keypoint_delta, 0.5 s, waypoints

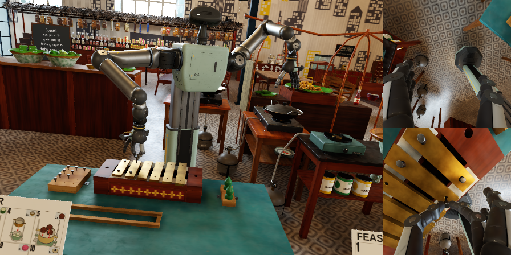R -225 575 1245, -6 100 6, -70 -8 71, 6, tips 0 -13 144, 23 77 145, 0 10 145, -23 78 145. L 591 212 1629, 0 100 0, -91 0 -42, 126, tips 0 76 145, 23 -74 147, 0 -74 147, -23 -74 147. Base. Camera 1517, 3 31 95, 100 -9 0

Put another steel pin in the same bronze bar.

R500508500497500505504501497t500527485i500501500m500461474r500500500 L500500500 B500500500
